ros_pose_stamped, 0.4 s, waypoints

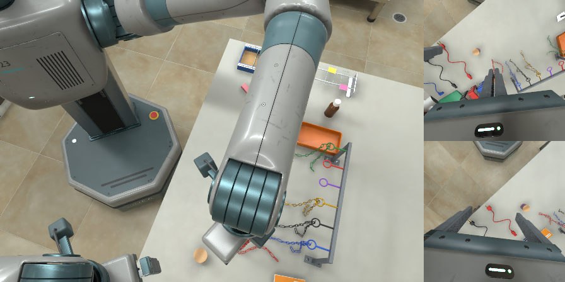R 640 64 177, 0 0 -100, 0 100 0, 128. L 642 311 225, 7 5 -100, -45 89 1, 5. Camera 678 240 797, -38 13 -92, 35 94 -1
right_pose: {position: {x: 0.6401, y: 0.0635, z: 0.1772}, orientation: {x: -0.001, y: -1.000, z: 0.001, w: 0.001}}
right_gripper: {position: 0.1280}
left_pose: {position: {x: 0.6418, y: 0.3105, z: 0.2248}, orientation: {x: -0.231, y: 0.972, z: 0.015, w: 0.037}}
left_gripper: {position: 0.0047}

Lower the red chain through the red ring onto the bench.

right_pose: {position: {x: 0.6399, y: 0.0632, z: 0.1774}, orientation: {x: -0.001, y: -1.000, z: 0.000, w: 0.001}}
left_pose: {position: {x: 0.6919, y: 0.3965, z: 0.3652}, orientation: {x: -0.233, y: 0.967, z: 0.040, w: 0.099}}
left_gripper: {position: 0.0000}
